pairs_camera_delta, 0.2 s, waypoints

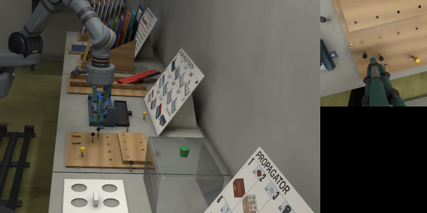R -229 39 1667, -11 93 35, 63 33 -70, 10. Base. Camera 742, 12 -93 -35

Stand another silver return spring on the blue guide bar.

position x=-5 y=-22 z=+48 rotation rx=+0.2 ry=-0.1 rz=+0.3 grip=-3
